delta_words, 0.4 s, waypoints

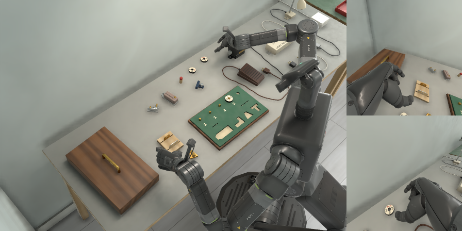R 281 1288 1460, -56 81 16, 28 0 96, 39, tips 15 10 125, 14 84 125, 6 44 74, -10 40 66, -21 39 59. L 23 1225 754, 15 70 70, 98 0 -21, 38, tips 15 -10 124, 15 -83 125, 7 -44 74, -10 -40 66, -21 -39 60. Base. Camera 1406, 2 80 61, 100 -3 0

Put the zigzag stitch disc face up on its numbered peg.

R left 27 down 65 away 4 cw 4 tipright 1 open 1t500500500i500500500m500500499r500500499l500500500 L up 1 tipaway 0t500500500i500499500m500500501r501500500l500500501 B500500500
